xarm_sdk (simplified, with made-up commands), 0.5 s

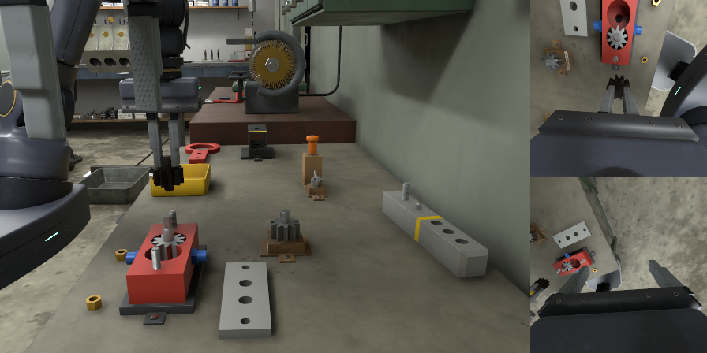R 530 -251 273, 0 0 -100, 0 -100 0, 110. L 404 73 147, 0 -1 -100, -96 -29 0, 15. Camera 722 -527 313, -25 93 -28, 97 26 -1
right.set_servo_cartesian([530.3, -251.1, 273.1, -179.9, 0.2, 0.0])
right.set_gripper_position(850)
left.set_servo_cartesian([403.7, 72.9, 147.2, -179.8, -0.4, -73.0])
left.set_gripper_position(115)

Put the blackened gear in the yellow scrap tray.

right.set_servo_cartesian([530.2, -250.8, 273.3, -180.0, 0.1, 0.0])
left.set_servo_cartesian([350.9, 204.2, 147.3, -179.9, -0.1, -72.9])
left.set_gripper_position(3)
